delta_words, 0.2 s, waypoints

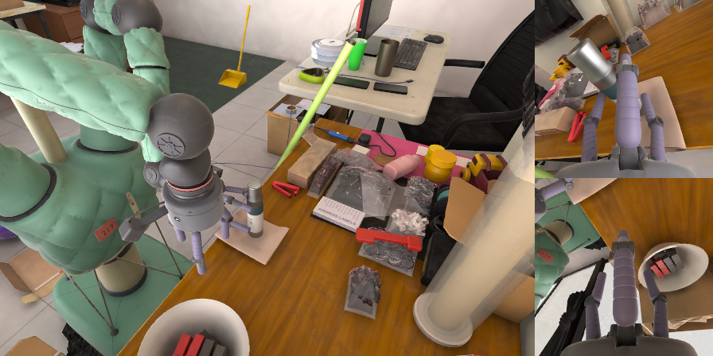R -108 438 328, -3 100 5, 91 5 -40, 74. L -33 506 468, 90 12 -42, -42 1 -91, 69. Camera 582, 0 65 76, 100 0 0

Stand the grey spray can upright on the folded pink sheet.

R away 1 tipaway 0 L left 18 up 4 away 8 tipaway 0 open 10
